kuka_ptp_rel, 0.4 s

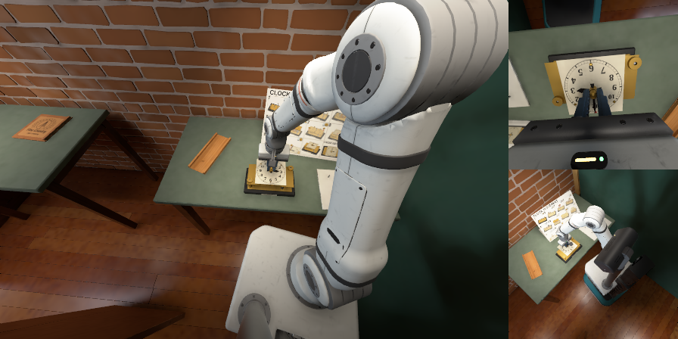R joints -31 18 128 0 34 20, 399 207 122, 0 0 -100, -19 98 0, 13. Torso joints 469. Base. Camera -8 169 708, 53 15 -83, 27 -96 0

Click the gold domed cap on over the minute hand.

PTP_REL {A1 -0.02, A2 0.67, A3 0.02, A4 -0.01, A5 -0.64, A6 0.03}
GRIP(0.4)
